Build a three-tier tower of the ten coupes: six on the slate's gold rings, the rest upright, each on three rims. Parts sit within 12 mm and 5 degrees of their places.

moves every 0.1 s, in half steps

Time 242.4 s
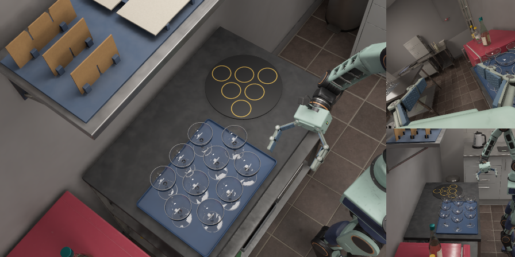C561 R544831396448524418422526557138e607737420

hold
R498502501
R493504503502502499500
R482510507506506498500
R472518510510510497500
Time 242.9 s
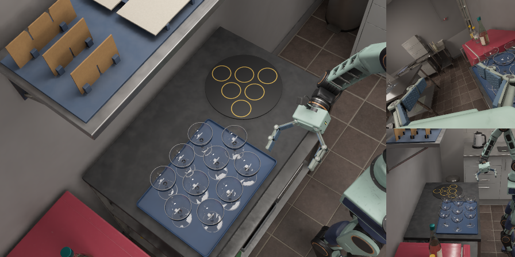C561 R542832397447526419423525559138e607737420

R458526515513514494500e504498499
R448532521515518493500e507498499
R441534529518522491500e506498495
R436536536520526489500e505496491
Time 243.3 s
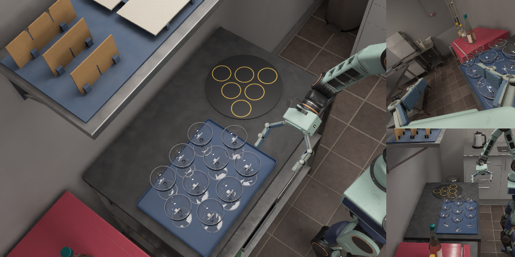C561 R531838402439537430433522571138e607737420

R433534544520532487500e507494489
R430534551520536487500e508494488
R434532555520540484500e507494487
R439530559519544482500e509494485
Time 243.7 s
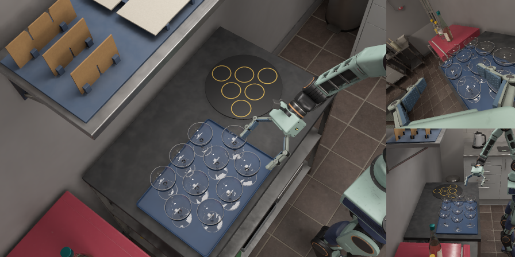C561 R516846412429552453455517588138e608736419

R449526558518544481500e509494485
R462524558517546479500e509494485
R474520557514548479500e509494485
R489516547510546477500e508494484
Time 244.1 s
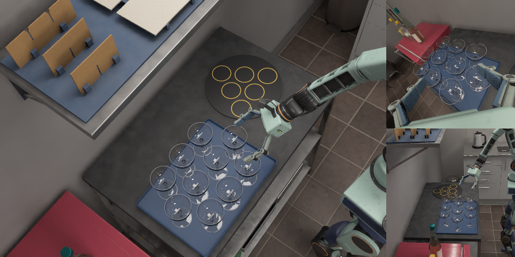C561 R507851425427567485489511599138e609735416

R500514536508546475500e508494484
R508510519506544475500e507496487
R514504502501540476500e507496489
R516496488501534479500e505496491
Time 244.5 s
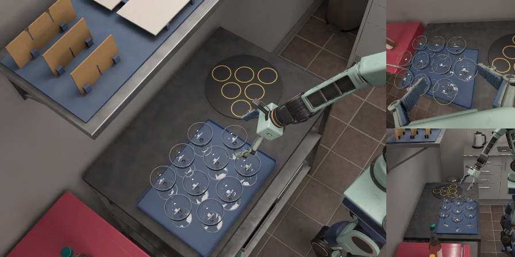C561 R508853429440580509523506597138e611734414

R518492475501530482500e505498493
R519490469499526483500e505498496
R519490469499522486500e504500499
R520490471497518487500e504500499
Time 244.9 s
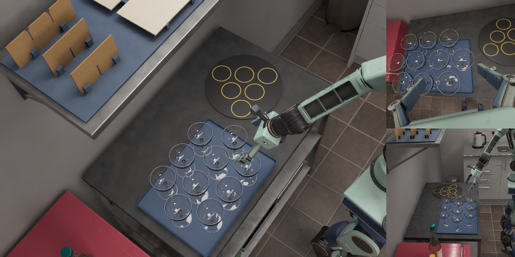C561 R512851423454586520543503590138e612734412

R520490474498516488500e504498499
R520490477498512491500e503498500
R515494483499510493500e502500503
R510496490e500500503
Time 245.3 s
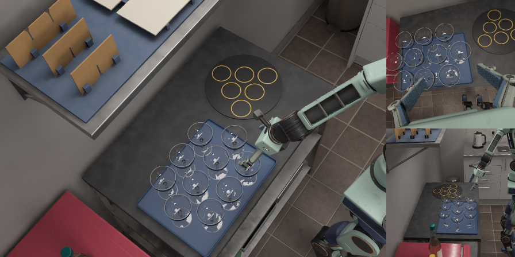C561 R517849418462590523552500585138e613733412

R503498495
hold
hold
hold
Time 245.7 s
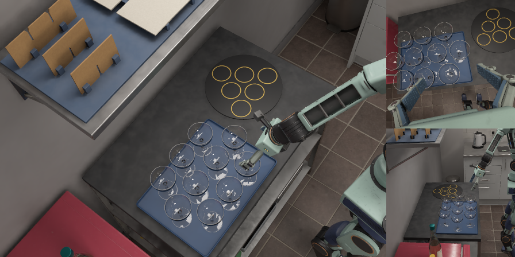C561 R517848417463590523553500585138e613733412

R504506492500504500480
R508516484501508502461
R515528470504514505500
R520538458507518509460
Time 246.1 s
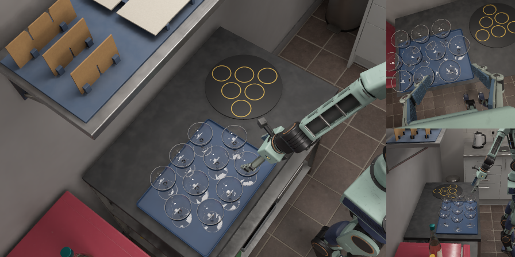C561 R519853412462588528560500580109e611733410

R524544453511520514463
R525546452517522517460
R523544456518522519472
R520542458519520521467
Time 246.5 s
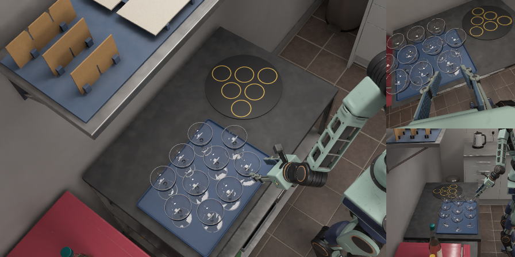C561 R525863402457578545571499570057e597737407

R520546464520516522500
R518554468520512522500
R515568478519508518500
R511578488516502513500e384602457
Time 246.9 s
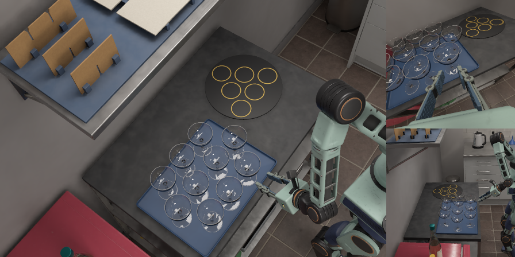C561 R528877396450563560577500564040e568753400

R506574498509498508500e415588471
R504562502502496503500e444568494
R501542502500496500500e461552516
R501524502e474540531
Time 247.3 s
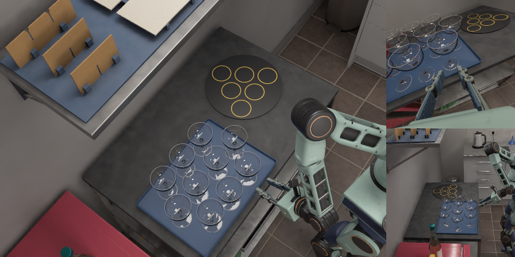C561 R529888396447560560575500566040e554770397

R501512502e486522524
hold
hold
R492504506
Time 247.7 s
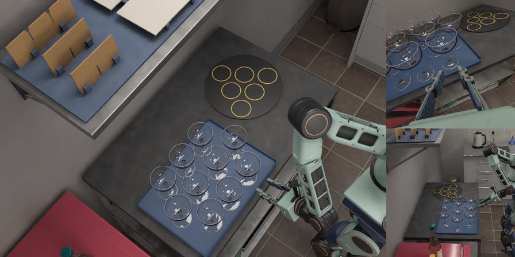C561 R529889396447560560575500566040e552773400

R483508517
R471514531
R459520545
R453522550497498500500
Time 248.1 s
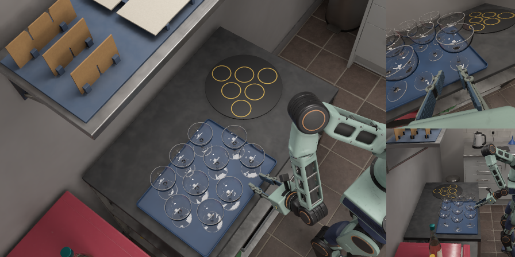C561 R522893404447560560575500566040e552774405

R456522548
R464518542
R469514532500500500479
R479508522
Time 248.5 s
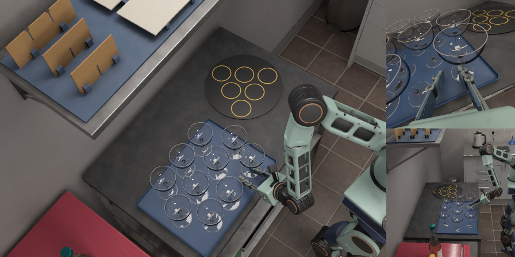C561 R514897413447561559575500566038e552776411

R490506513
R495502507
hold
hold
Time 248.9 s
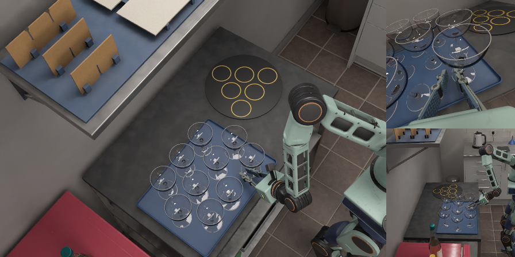C561 R513897414447561559575500567019e552776412

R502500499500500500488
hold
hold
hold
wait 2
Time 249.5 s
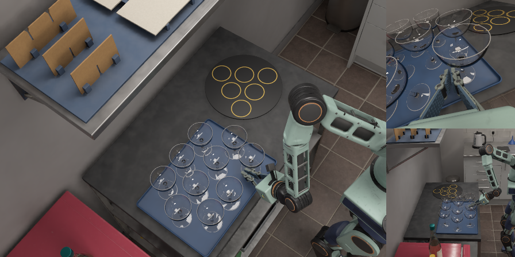C561 R513897414447561559575500567004e552776412

R503498495500500500509
R511496488
R526494482
R538492480501498502518
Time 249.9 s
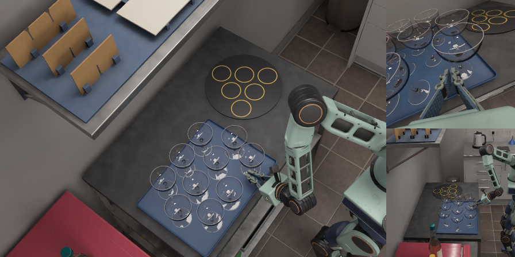C561 R517896411447561559574500567004e552776411

R543490486500496500500
R543490499500496500534
R528496519500496500500
R507502535500494500500e508504542
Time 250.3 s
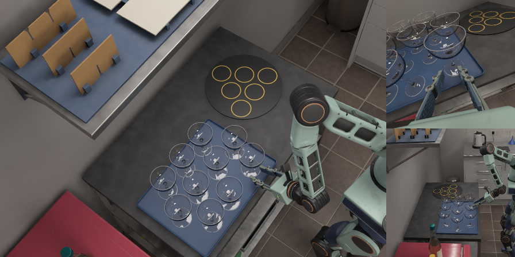C561 R524895411445561557572500569041e553774411

R487506541e510512561
R474508541e510510548
R469508532e508504529
R474508526500500500479
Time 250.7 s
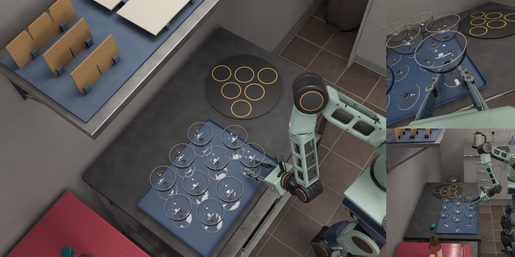C561 R519896420444561556571500570040e555776421

R482506519
R489504512
hold
hold
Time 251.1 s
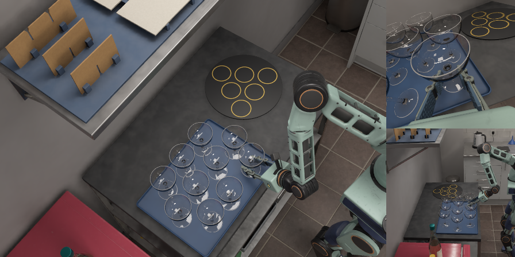C561 R517897423444561556571500570039e555776423

hold
R500500500500498500472
hold
hold
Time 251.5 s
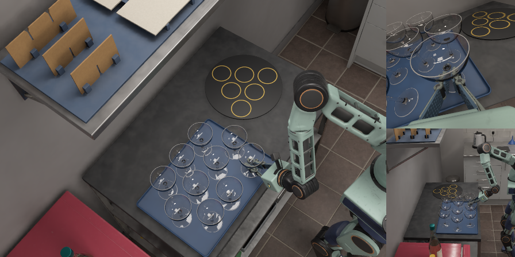C561 R517897423444561556571500571009e556776423

hold
R500500500500502500497
hold
hold
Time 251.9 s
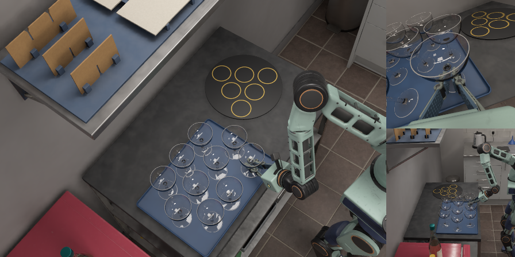C561 R517897423444561556571500570008e555776423

R500488500
R503474500502502499500
R512458506502512499500
R524452514500524500500
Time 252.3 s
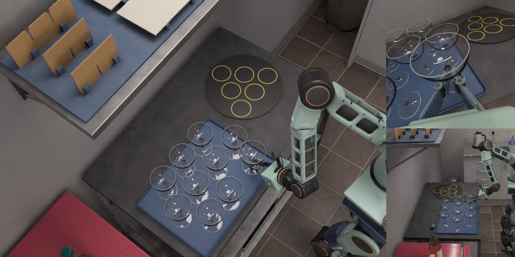C561 R519891423448561560575500566008e558771422

R545462533500532500500
R559476555500534500500
R555488579501530502500
R542494594501524502500
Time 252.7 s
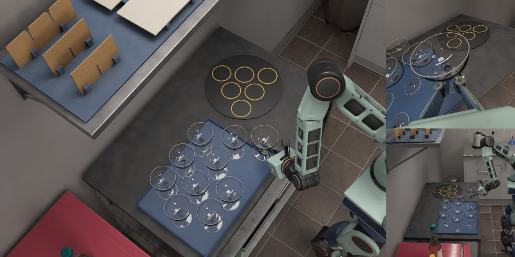C561 R529886434461561569587500549008e564765424

R522498605502516499500
R504500607502510499500
R486498604500504500500
R472496602500498500500
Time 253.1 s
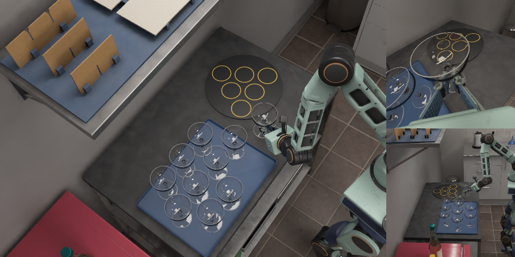C561 R530886461467561573591500541008e573762434

R462496600500496500500
R457496596500494500500
R450496594500492500500
R447496594501492502500
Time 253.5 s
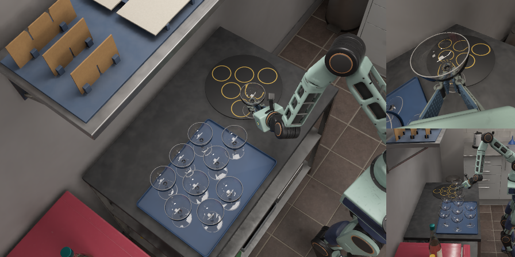C561 R520885482465561571589499545008e579762441

R444496593501492502500
R443498592500492500500
R442500590498490501500
R442502590500490503500
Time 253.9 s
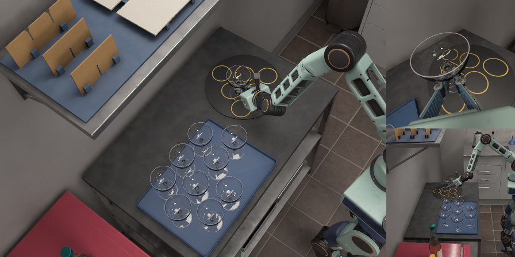C561 R509885500461561569587500549008e581766448

R442504590501492502500
R442506585501492502500
R449506571501492502500
R461506557500494500500
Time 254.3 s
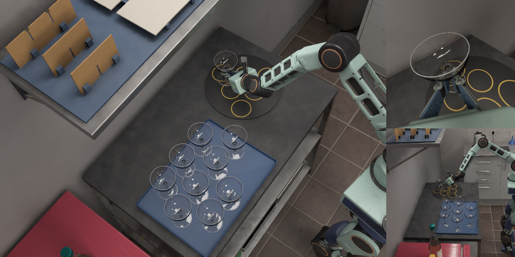C561 R497887521457561567584499555008e579775454

R470504537500494500500
R479502522
R489500509
hold
